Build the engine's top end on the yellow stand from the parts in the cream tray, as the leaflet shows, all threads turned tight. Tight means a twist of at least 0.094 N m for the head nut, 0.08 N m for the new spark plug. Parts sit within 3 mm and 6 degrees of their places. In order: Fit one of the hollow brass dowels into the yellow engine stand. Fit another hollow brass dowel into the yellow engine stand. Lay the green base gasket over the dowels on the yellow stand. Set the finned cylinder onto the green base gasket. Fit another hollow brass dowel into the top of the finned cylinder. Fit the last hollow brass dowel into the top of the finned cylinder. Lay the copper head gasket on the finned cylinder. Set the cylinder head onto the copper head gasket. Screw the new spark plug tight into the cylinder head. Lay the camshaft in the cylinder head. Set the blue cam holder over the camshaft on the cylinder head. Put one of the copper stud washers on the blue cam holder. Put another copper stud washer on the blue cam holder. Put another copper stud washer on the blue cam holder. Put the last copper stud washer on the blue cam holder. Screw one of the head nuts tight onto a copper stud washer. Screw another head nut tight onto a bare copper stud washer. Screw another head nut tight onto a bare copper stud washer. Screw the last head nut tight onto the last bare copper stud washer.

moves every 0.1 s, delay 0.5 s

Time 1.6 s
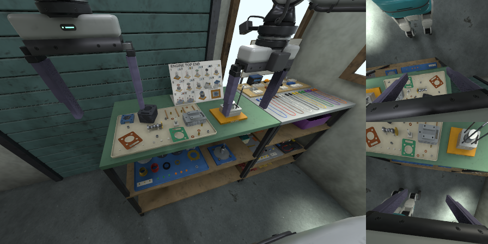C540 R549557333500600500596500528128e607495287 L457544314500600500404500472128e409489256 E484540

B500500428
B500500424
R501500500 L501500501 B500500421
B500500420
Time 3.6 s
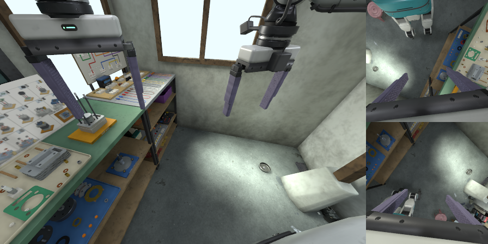C540 R550557333500600500596500528128e607496287 L458544314500600500404500472128e409489256 E484540

R499500501 B519500501
L499501502 B530500500
B540500500
B548500500
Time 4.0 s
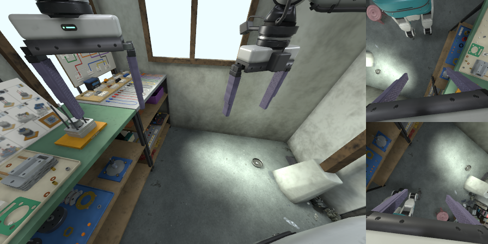C540 R549557333500600500596500528128e608496285 L458544314500600500404500472128e409489257 E484540

B554500500
B560500499
B564500499
B566500500
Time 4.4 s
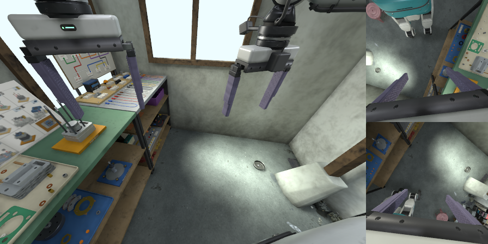C540 R549556333500600500596500528128e608495284 L457544314500600500404500472128e410489255 E484540

B566500500
B564500500
B561500500
B557500500
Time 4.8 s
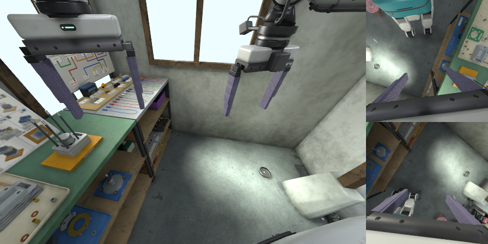C540 R549557333500600500596500528128e608495282 L457544314500600500404500472128e410489254 E484540

B551500500
B542500500
B533500500
B524500499
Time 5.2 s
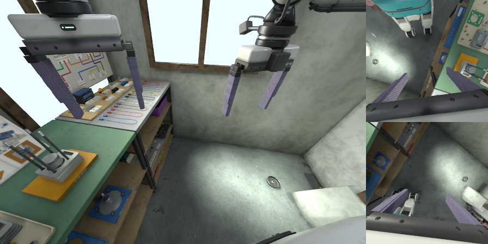C540 R549557333500600500596500528128e609495282 L457544313500600500404500472128e410489253 E484540

B514500499
B504500502
B499500512
B499500526
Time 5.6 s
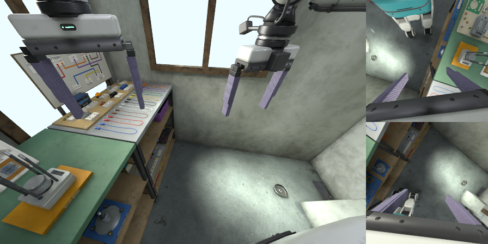C540 R549557333500600500596500528128e608495283 L457544313500600500404500472128e410489255 E484540

B500500540
R498501502 L498501501 B501500552
B501500562
R499499500 L499500499 B500500568
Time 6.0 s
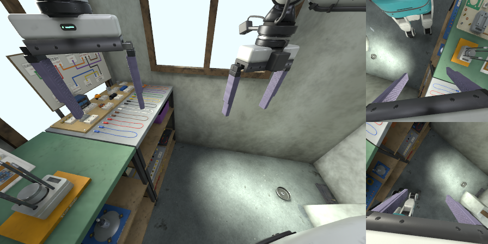C540 R549557333500600500596500528128e608495285 L457544313500600500404500472128e409489256 E484540

B500500571
B500500570
B500500566
B500500558
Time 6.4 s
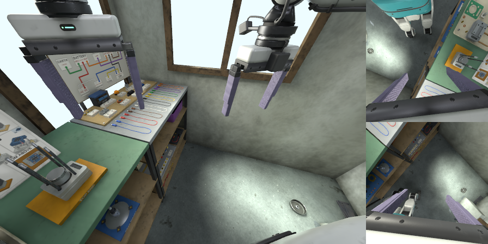C540 R549557333500600500596500528128e609495283 L457544313500600500404500472128e410489259 E484540

B500500548
B500500536
B500500522
R501500499 L501499500
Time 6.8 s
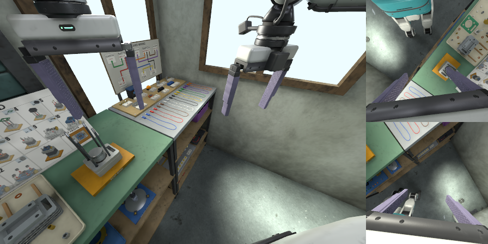C540 R549557333500600500596500528128e607495286 L457544313500600500404500472128e409489257 E484540

R502500499 L502499501
hold
hold
hold
